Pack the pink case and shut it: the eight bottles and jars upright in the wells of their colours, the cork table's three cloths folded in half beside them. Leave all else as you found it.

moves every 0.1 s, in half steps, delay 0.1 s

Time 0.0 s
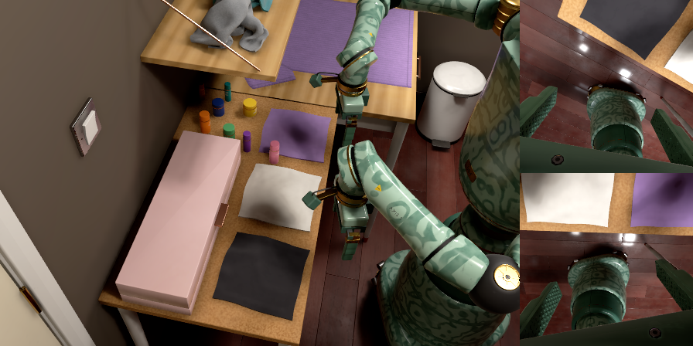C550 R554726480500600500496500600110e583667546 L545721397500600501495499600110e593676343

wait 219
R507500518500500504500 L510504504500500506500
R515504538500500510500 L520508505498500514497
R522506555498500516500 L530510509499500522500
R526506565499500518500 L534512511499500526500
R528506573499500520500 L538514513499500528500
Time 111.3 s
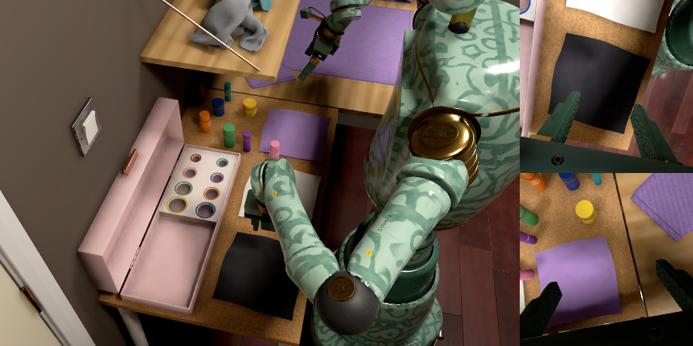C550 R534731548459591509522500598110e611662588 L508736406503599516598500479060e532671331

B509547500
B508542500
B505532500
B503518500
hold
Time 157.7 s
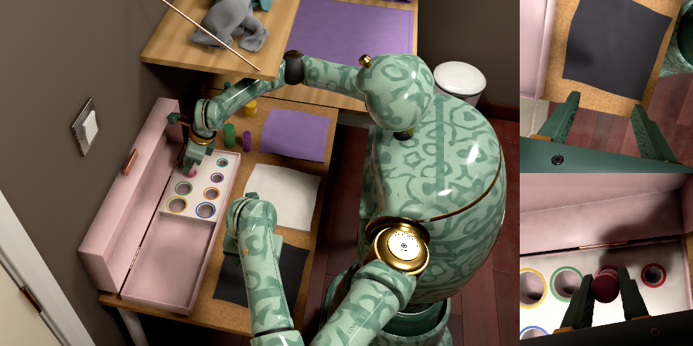C550 R451766481465593504512500599027e524715527 L499736385503599516598500479060e517702310

R500498500500500500500
hold
hold
hold
hold
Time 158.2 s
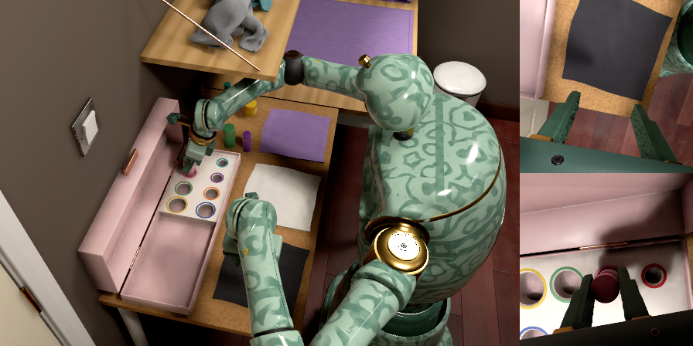C550 R451765481464593504512500599027e524715527 L499736385503599516598500479060e517702310

R502500499
hold
hold
hold
hold
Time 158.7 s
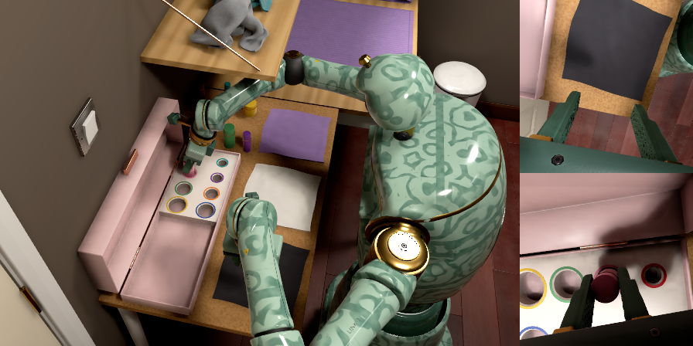C550 R451765481464593505512500599027e524715527 L499736385503599516598500479060e517702310

hold
hold
hold
hold
hold
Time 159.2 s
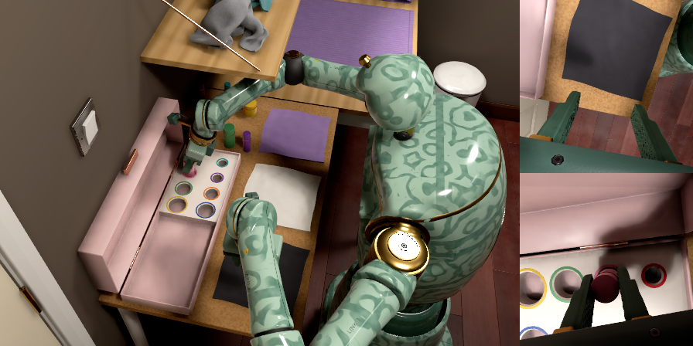C550 R451765481464593505512500599027e524715527 L499736385503599516598500479060e517702310

hold
hold
hold
hold
R502500499500500500514
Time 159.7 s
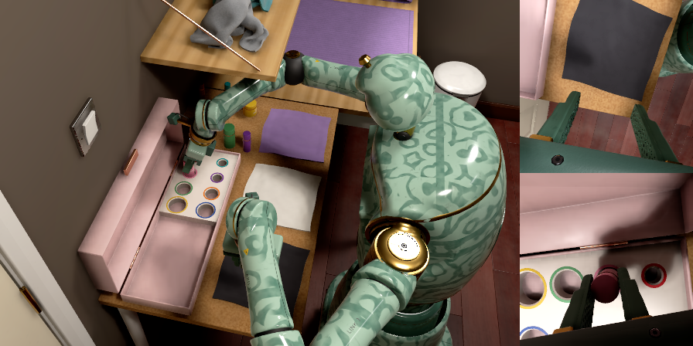C550 R451765481464593505512500599027e524715527 L499736385503599516598500479060e517702310

hold
hold
hold
R501496502500502500500
R504482501
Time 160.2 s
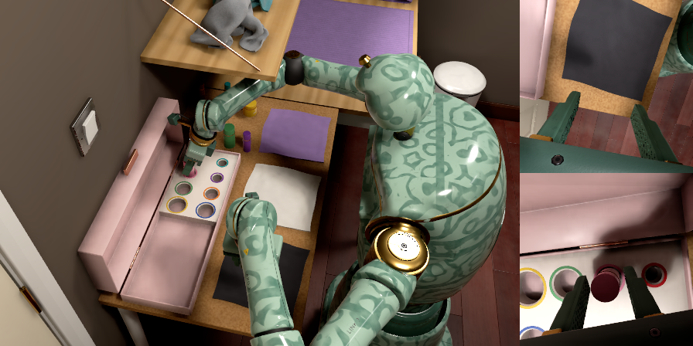C550 R451766481464593505512500599041e524715527 L499736385503599516598500479060e517702310

R512464498
R523450507500500500503
R532446522499502503506
R541464544500504506500
R548488560502504508503
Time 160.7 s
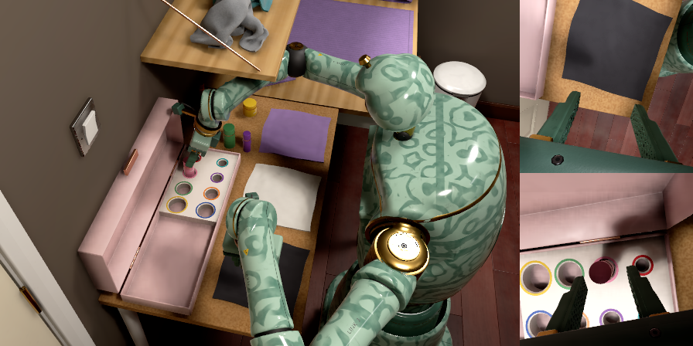C550 R455756483463593505514500599047e526710531 L499736385503599516598500479060e517702310

R554500571502506508500
R554504573502506508504
R554504571502506508500
R551504570500506508503
R545502564500504506500
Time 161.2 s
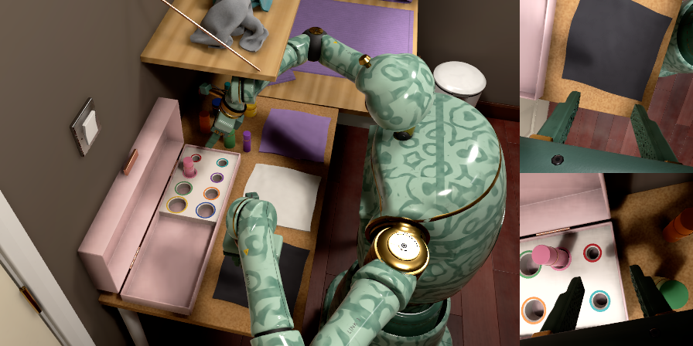C550 R469755501456589508518500598054e541710549 L499736385503599516598500479060e517702310

R540502555502504506500
R532502542502504506500
R525500532
R515500521
R507500508
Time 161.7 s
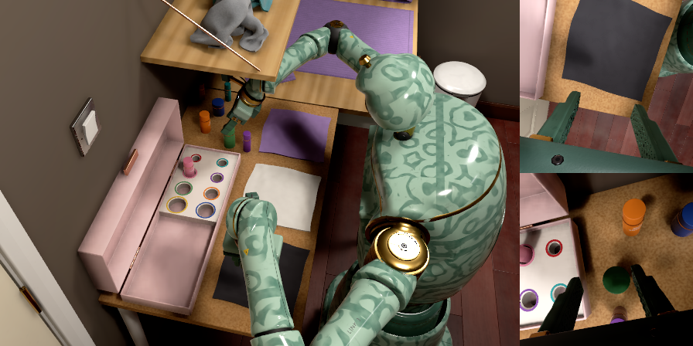C550 R478756514451587510521501598057e556711559 L499736385503599516598500479060e517702310

hold
hold
hold
hold
hold
